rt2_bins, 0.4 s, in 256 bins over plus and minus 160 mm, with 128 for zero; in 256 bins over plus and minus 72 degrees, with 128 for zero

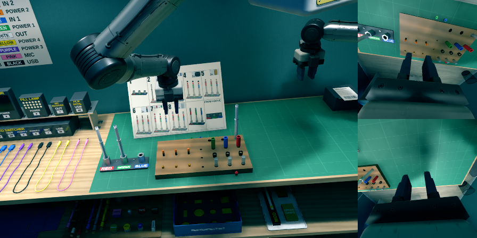R 210 -260 249, 0 0 -100, -39 -92 0, 32. L 349 264 222, 1 0 -100, -47 -88 -1, 27. Base. Camera -465 608 770, 75 -34 -56, -47 -88 -9

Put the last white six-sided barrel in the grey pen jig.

0 128 128 128 128 128 128 167 105 57 129 128 129 128 181 128 128 128
